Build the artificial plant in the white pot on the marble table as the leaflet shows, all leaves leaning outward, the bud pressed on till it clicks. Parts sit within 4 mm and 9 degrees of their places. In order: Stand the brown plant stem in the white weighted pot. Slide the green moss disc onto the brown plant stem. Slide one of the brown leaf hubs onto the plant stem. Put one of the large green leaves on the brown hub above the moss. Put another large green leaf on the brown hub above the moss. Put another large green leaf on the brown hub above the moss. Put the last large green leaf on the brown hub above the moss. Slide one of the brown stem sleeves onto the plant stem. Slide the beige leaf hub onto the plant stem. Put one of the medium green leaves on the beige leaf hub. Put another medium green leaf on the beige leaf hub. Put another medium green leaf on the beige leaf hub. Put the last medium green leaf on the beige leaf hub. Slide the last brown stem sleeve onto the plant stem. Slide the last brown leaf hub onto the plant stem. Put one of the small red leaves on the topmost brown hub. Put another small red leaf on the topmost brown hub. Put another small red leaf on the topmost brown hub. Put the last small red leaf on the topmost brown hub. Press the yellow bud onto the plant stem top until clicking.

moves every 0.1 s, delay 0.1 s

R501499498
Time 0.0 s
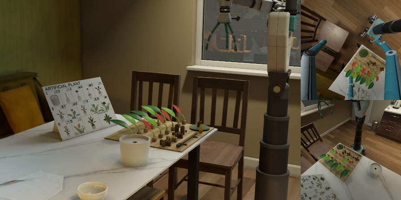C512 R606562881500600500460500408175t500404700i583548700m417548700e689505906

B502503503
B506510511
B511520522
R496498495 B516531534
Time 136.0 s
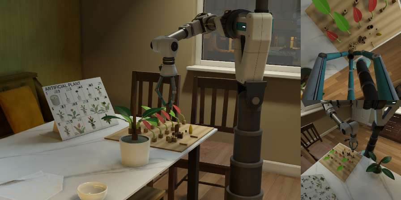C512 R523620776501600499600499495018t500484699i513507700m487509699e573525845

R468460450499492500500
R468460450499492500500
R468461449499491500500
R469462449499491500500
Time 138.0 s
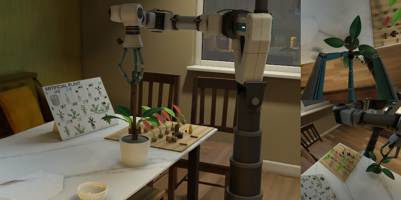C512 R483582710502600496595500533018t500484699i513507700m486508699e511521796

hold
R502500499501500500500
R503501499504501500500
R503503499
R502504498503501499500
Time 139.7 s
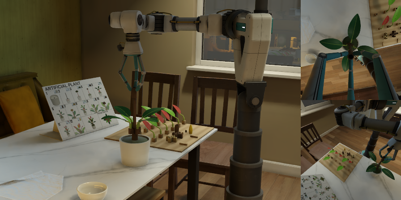C512 R484589710503600500595498531018t500484699i513507700m486508699e510523794

R502507498
R502516498
R502525498
R502528498500500501500
R502529498
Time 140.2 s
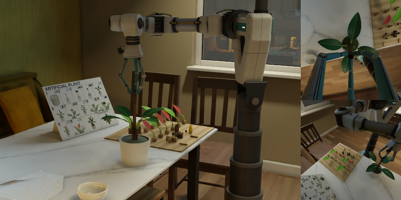C512 R484594710503600500595498531018t500484699i513507700m486508699e510526794

R503530498
R502529498
R502529498
R501529498
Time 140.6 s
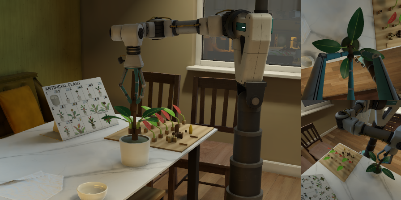C512 R484605709502600500595498531018t500484699i513507700m486508699e510531794

R502529499
R502528499
R502528499
R502525498
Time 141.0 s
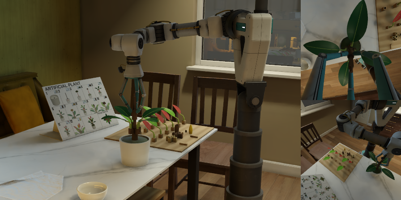C512 R485615709502600500595498531018t500484699i513507700m486508699e511536793

R501520499e501506499
R501512499
hold
hold
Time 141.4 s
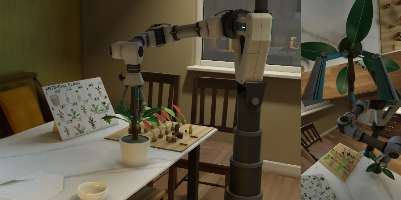C512 R485622709502600500595498531018t500484699i513507700m486508699e511538793

hold
Rt500504499i493497498m506496499
Rt500501499i498499499m502499499
Rt500499500i501500500m499500500
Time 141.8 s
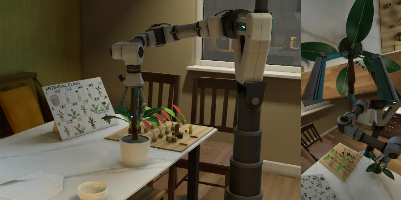C512 R485622709502600500595498531018t500484699i513507700m486508699e511538793

Rt500499500i502500500m499501500
Rt500498500i502501500m499501500
Rt500498500i502501500m498501500
Rt500498500
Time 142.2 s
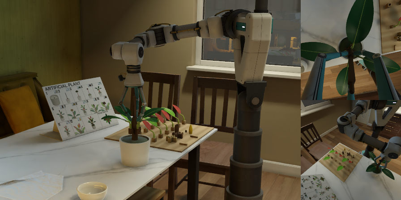C512 R485622709502600500595498531023t500482699i515508700m485509699e511538793

Ri503502500
R501498499
R501493499t500499501
R501486498
R501478499
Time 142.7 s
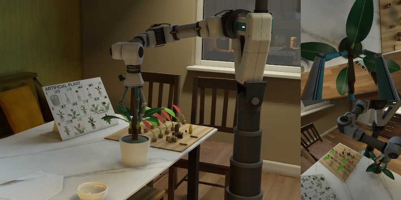C512 R485622709502600500595498531027t500480699i518510700m483510699e511538793

R501473499
R501469500
R501467500
R501465500
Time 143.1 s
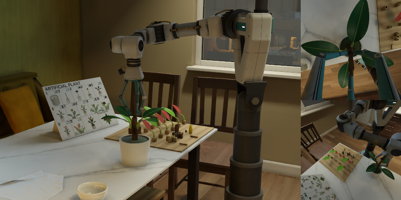C512 R484614709502600499595499531028t500479700i518510700m483510699e511534793

R501465500
R501464500
R501465500t500498500i501501500m497502500
R501465499t500492500i506504500m492504500
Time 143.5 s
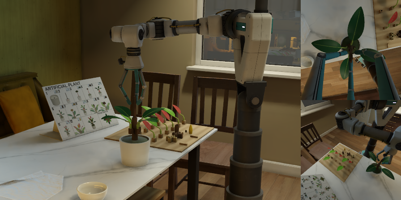C512 R484602709502600499595499531028t500480700i518510700m483510699e510529794

R502466500501499500500t500489500i509506500m490506500
R506470506
R512478514501497500500
R520489527500495500500
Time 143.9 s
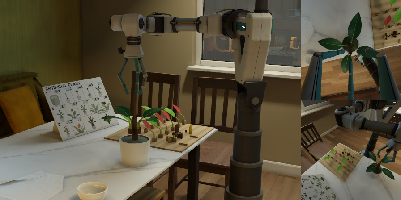C512 R485590710502600500595499532050t500469700i527516700m473516699e511523796

R528499538500493500500
R534510546500491500500
R537518550500490500500
R537527550500490500500
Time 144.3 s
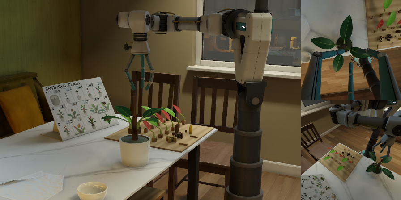C512 R494590724501600500592499540051t500468700i527516700m473516699e520525810

R535533548500490500500e545510547
R534538545501491500500e545508543
R532541543501491500500
R531544541501491500500
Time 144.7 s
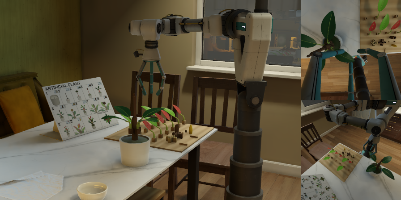C512 R505602741500600500586500550051t500468700i527516700m473516699e535528825

R530546540500491500500
R529548538500491500500
R528550537500491500500
R526552535500491500500
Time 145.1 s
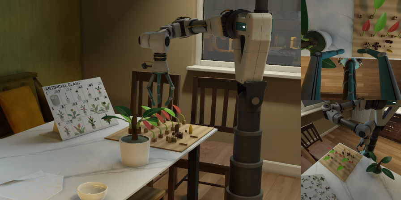C512 R515618754500600500580500559051t500468700i527516700m473516699e550531836

R525553534500491500500
R524554533500490500500
R523554531500490501500
R521552528501492501500
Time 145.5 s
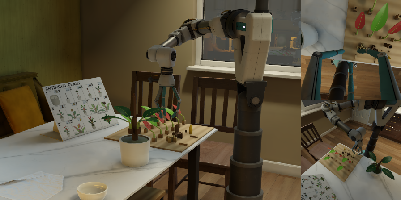C512 R523637766501600500573499568051t500468700i527516700m473516699e561533840

R519547524501494501500
R514537518500496500500
R510528513500497500500
R506516507
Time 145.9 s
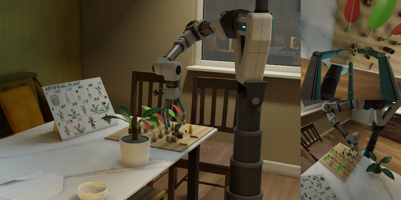C512 R528651774500600501568499573051t500468700i527516700m473516699e564534842

hold
hold
hold
hold
R501507498
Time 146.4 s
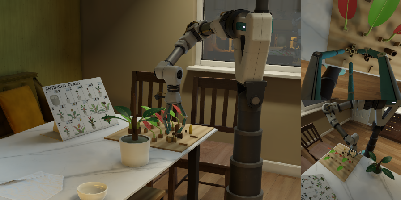C512 R530656776500600500567500574051t500468700i527516700m473516699e565535842

R501515497e493503498
R501520497500501501500
R501520498
R501517498
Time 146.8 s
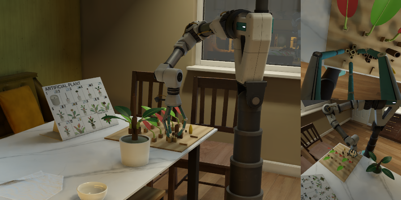C512 R529661776500600500568500574051t500468700i527516700m473516699e561537840

R502515498
hold
R501504498
R501500499
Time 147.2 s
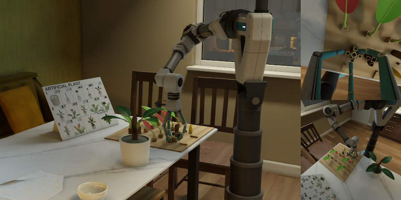C512 R530666775499600500568500573051t500468700i527516700m473516699e560539839

Rt500503500i497498500m502499500
Rt500506500i495497500m504498500
hold
Rt500506500i495497500m504497500
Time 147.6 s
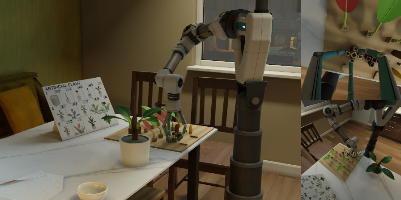C512 R530666775499600500568500573044t500472700i524514700m475515699e560539839

Rt500501500i495497500m504497500
Ri495497500m500499500
Rt500504499i497498499m503499499
Rt500510498i492495497m508496498
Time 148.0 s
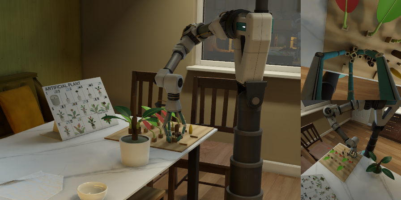C512 R530666775499600500568500573040t500473700i522513701m476513700e560539839

Ri493495497m509496498
R501496499t500507498i492494497m508495498
R501492499
R501487499
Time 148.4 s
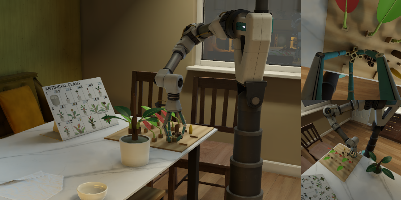C512 R530665775499600500568500573038t500476700i522513700m477514699e560539839

R501483499
R501481499
R502481499
hold
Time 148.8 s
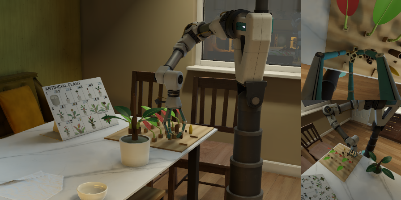C512 R530661775499600500568500573038t500476699i522513700m477513699e562537840

R501492499
hold
hold
hold
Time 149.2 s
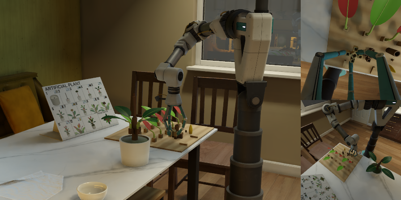C512 R530658775499600500568500573038t500476699i522513700m477513699e563535841

R499490496500499500500
R496480492
R491466485500498500500
R487457479500497499500
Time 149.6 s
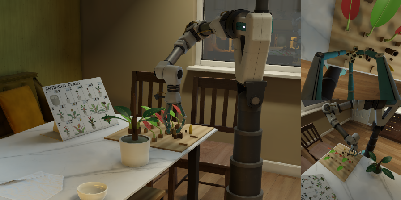C512 R528652773499600500567500574038t500476699i522513700m477513699e563534841

R482449473500496499500
R479444469500496499500
R477442466500496500500e478493492
R476442465500496500500e472491488
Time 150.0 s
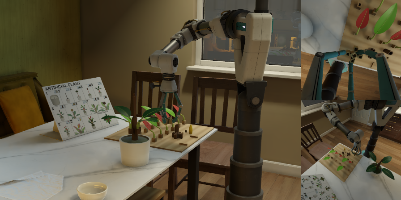C512 R521634764500600500564500577038t500476699i522513700m477513699e557533839

R475443463499495500500
R474445462499495499500
R473446460500495499500
R473447459500495499500
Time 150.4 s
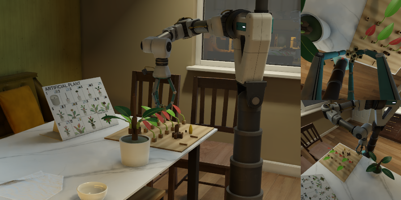C512 R512616751501600499559500580038t500476699i522513700m477513699e545530832

R472449457500495500500
R471451456499496500500
R470453454499496500500e459485463
R468455452500496500500
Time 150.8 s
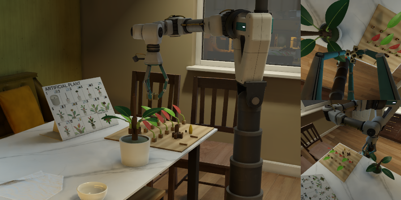C512 R502599737501600499555500583038t500476699i522513700m477513699e530527821

R467459450500495500500
R467463449500495500500
R469469450499495500500
R471475452499495500500
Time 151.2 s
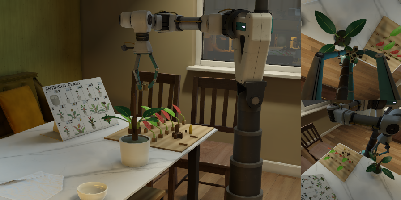C512 R492587722502600499551500586038t500476699i522513700m477513699e519522808

R477485458
R484494466
R494505479500499501500
R502512490
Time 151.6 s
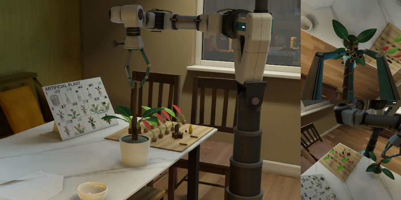C512 R484583707502600499547500588038t500476699i522513700m477513699e509520792

R506512497
R505508499
hold
hold
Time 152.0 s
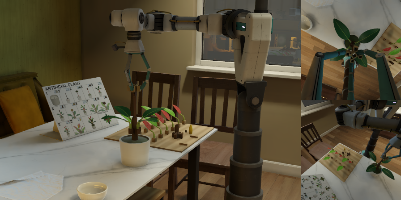C512 R485587707502600498547501588038t500476699i522513700m477513699e509522792

hold
R502499499
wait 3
R501499499
R501501500500499500500
R502503500
R502505500
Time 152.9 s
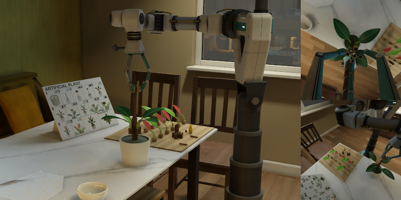C512 R485588707502600498546501589038t500476699i522513700m477513699e509522792

R502505499
R502506499
R502506499
R502506499
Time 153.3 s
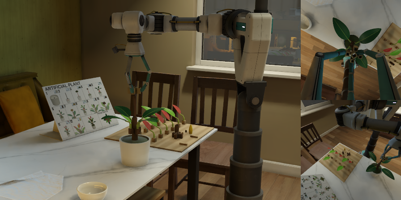C512 R485589707502600498546501589038t500476699i522513700m477513699e509523793

R501506499
R501506499t500506499m509495498
R501506499
R502506499
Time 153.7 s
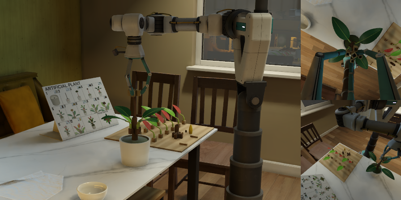C512 R485592707502600498546501589038t500475700i522513700m477513699e509525793

R502505499
hold
hold
hold
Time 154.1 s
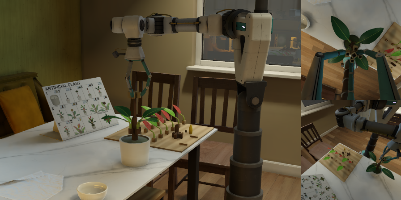C512 R486594707502600498546501589038t500475700i522513700m478513699e509525793

R501507498
R501515498
R502523498
R502526498e501511500
R502528498e501510500
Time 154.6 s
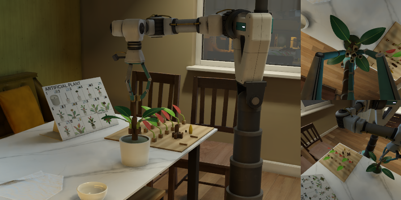C512 R486599707502600498546500589038t500475700i522513700m478513699e510528793

R502529498500501501500
R502529498
R502528499
R502525499
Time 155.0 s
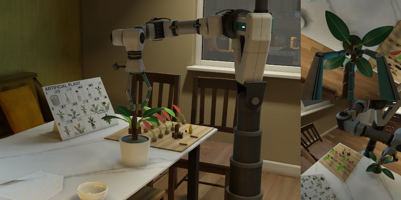C512 R486609706502600498547501588038t500475700i522513700m478513699e510532792

R501519499i492495498m507495498
R501511499
hold
hold
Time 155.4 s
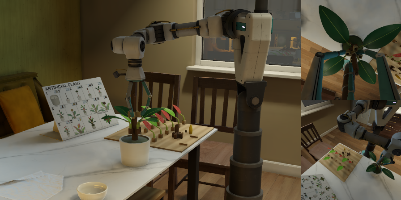C512 R486616706501600498547501588038t500475700i522513700m477513699e510535792

hold
Rt500503499i496498499m504498499
Rt500501500i499500500m500500501
Rt500499500i501500500m499500500
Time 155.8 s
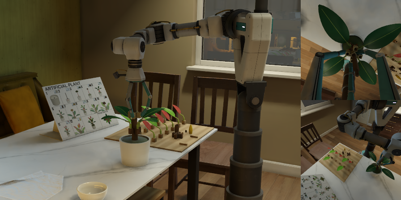C512 R486616706501600498547501588039t500475700i522513700m477513700e510535792

Rt500498500i502501500m499501500
R501500499t500497500i502501500m498501499
Rt500497500i503501500m498501500
Rt500492500i508504500m493504500
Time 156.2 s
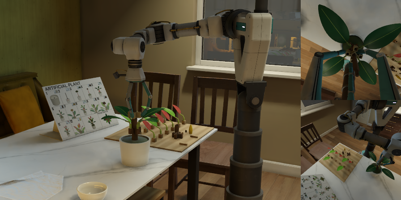C512 R486616706501600498547501588043t500472700i524514700m475514700e510535792

Ri510505500
Ri509505500
Ri502502500m499501500
R501494499i499500500
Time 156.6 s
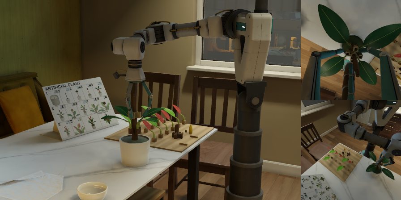C512 R486616706501600498547501588060t500465700i533519700m469518700e510535792

R501487499i497499500
R501477499i498499500
R502469499
R501461499
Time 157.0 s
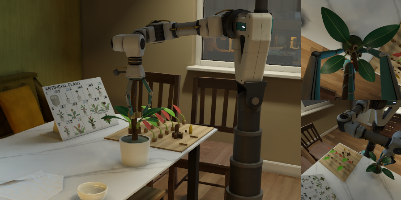C512 R486612706501600498547501588059t500465700i531518700m469518700e510533792

R501456499
R501456499
R501458499
R502466500
